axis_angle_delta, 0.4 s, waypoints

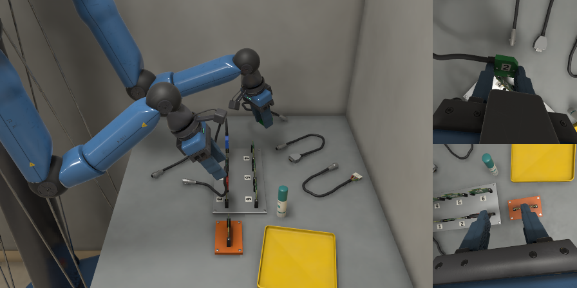R 498 -50 208, 49 16 -86, 22 -97 -5, 50. L 563 304 125, 23 20 -95, 70 -72 2, 35. Base. Camera 687 -875 873, -19 79 -58, 98 21 -2

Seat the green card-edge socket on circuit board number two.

right position: -0.1 0.0 0.0
left position: -2.3 -7.3 0.9; rotation: 0.45 -0.63 -0.63 26.6; gripper: 0.0
base: 0.0 0.0 0.0
